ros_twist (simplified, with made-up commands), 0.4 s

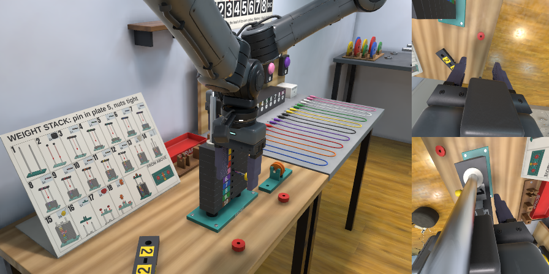R 205 1 209, 0 0 -100, 100 0 0, 61. L 78 149 207, 0 -1 -100, -100 -2 0, 62. Base. Camera -255 704 577, 55 -74 -40, -80 -60 0

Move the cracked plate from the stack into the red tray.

right_twist: {linear: {x: 0.001, y: -0.001, z: -0.001}, angular: {x: -0.01, y: -0.01, z: 0.00}}
right_gripper: {position: 0.021}
left_twist: {linear: {x: 0.000, y: 0.000, z: 0.000}, angular: {x: 0.00, y: 0.00, z: 0.00}}
left_gripper: {position: 0.062}
cmd_vel: {linear: {x: 0.000, y: 0.000}, angular: {z: 0.000}}
